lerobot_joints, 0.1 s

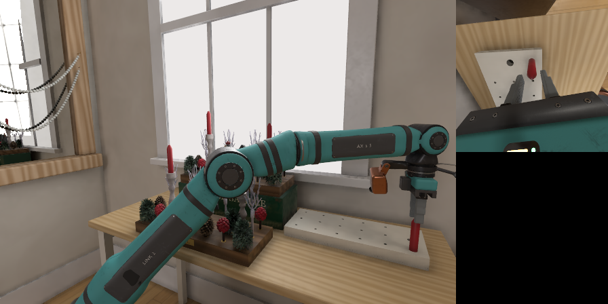R joints 48 39 49 0 92 -153, 708 -707 144, 0 0 -100, -97 -26 0, 35. Camera -162 -694 445, 78 60 -15, 61 -79 -2
{"j1.pos": 47.5, "j2.pos": 38.9, "j3.pos": 48.6, "j4.pos": 0.0, "j5.pos": 92.3, "j6.pos": -152.5, "grip.pos": 32}

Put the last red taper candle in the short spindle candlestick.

{"j1.pos": 47.5, "j2.pos": 38.4, "j3.pos": 52.1, "j4.pos": 0.0, "j5.pos": 89.2, "j6.pos": -152.5, "grip.pos": 32}
